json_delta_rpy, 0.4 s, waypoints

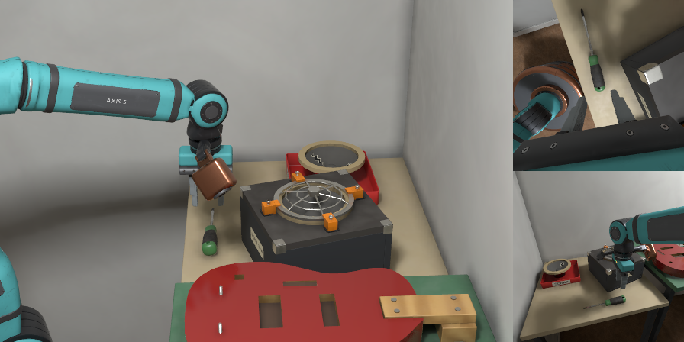R 494 -94 890, -1 0 -100, 81 -58 0, 44. Base. Camera -357 -1456 1814, 52 72 -47, 81 -59 -2

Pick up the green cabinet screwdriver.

{"arm": {"position": {"x": -0.3, "y": -0.9, "z": -116.8}, "rotation": {"roll": 0.2, "pitch": -0.4, "yaw": 0.0}}, "base": {"forward": 0.1, "left": 0.1, "turn_left": 0.0}}
